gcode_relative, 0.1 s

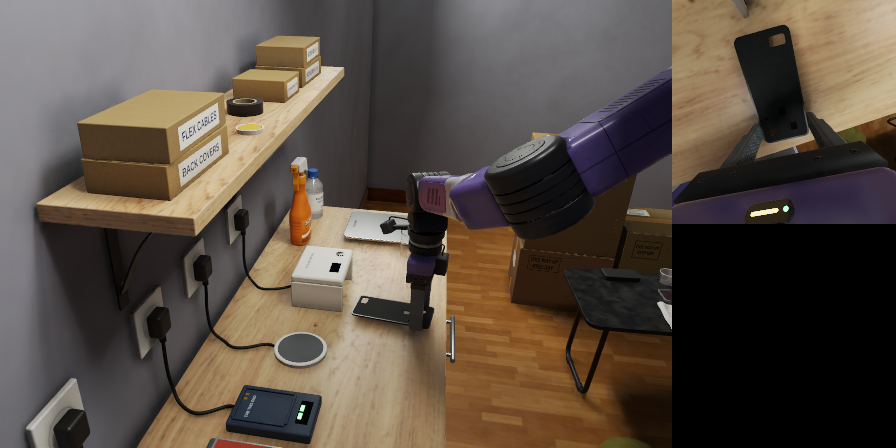R 458 433 26, 0 -1 -100, 99 -14 0, 75. Camera -489 439 665, 89 16 -43, 18 -98 1

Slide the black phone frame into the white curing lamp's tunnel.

G91 G1 X16.9 Y1.1 Z0.3 A-0.1 B0.1 C2.3 S71.8
